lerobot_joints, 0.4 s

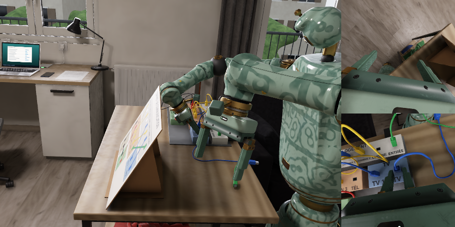R joints 99 35 -108 76 -106 126 -5, 453 -242 56, -63 1 -78, 2 100 0, 24. L joints 138 59 -116 109 -120 108 -134, 503 344 237, 20 15 -97, 57 -82 -1, 110. Torso joints 268. Base. Camera 662 932 582, -7 -93 -36, -100 5 6
{"right_j1.pos": 99.1, "right_j2.pos": 35.3, "right_j3.pos": -108.4, "right_j4.pos": 76.1, "right_j5.pos": -105.9, "right_j6.pos": 126.1, "right_j7.pos": -5.1, "right_grip.pos": 22, "left_j1.pos": 137.7, "left_j2.pos": 59.3, "left_j3.pos": -116.1, "left_j4.pos": 108.6, "left_j5.pos": -119.8, "left_j6.pos": 107.7, "left_j7.pos": -134.2, "left_grip.pos": 100, "t1.pos": 267.7, "forward.pos": 0.0, "left.pos": 0.0, "turn_left.pos": 0.0}

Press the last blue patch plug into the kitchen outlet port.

{"right_j1.pos": 104.2, "right_j2.pos": 33.5, "right_j3.pos": -110.4, "right_j4.pos": 72.7, "right_j5.pos": -105.5, "right_j6.pos": 131.5, "right_j7.pos": -10.2, "right_grip.pos": 22, "left_j1.pos": 137.7, "left_j2.pos": 59.3, "left_j3.pos": -116.1, "left_j4.pos": 108.7, "left_j5.pos": -119.8, "left_j6.pos": 107.7, "left_j7.pos": -134.2, "left_grip.pos": 100, "t1.pos": 267.7, "forward.pos": 0.0, "left.pos": -0.1, "turn_left.pos": 0.0}
